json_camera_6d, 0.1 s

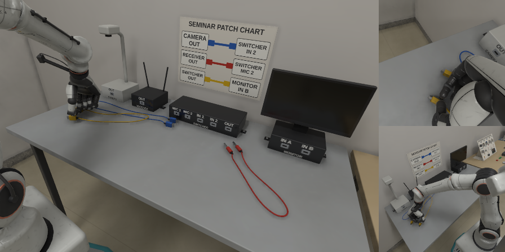R -482 -41 890, -23 96 16, -11 -19 98, 0, tips 24 52 154, 26 81 157, 9 61 105, -14 57 94, -30 56 85. Base. Camera 467, 6 -86 -51
{"arm": {"position": [-0.482, -0.041, 0.890], "rotation": [-0.967, -0.207, -0.148, -0.110, -0.188, 0.976], "gripper": 0.000, "thumb": [0.024, 0.052, 0.154], "index": [0.026, 0.081, 0.157], "middle": [0.009, 0.061, 0.105], "ring": [-0.014, 0.057, 0.094], "little": [-0.030, 0.056, 0.085]}, "base": [0.000, 0.000, 0.000]}

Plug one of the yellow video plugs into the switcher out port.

{"arm": {"position": [-0.482, -0.038, 0.888], "rotation": [-0.966, -0.209, -0.153, -0.110, -0.203, 0.973], "gripper": 0.000, "thumb": [0.024, 0.052, 0.155], "index": [0.025, 0.080, 0.157], "middle": [0.009, 0.062, 0.105], "ring": [-0.015, 0.057, 0.094], "little": [-0.030, 0.056, 0.085]}, "base": [0.000, 0.000, 0.000]}
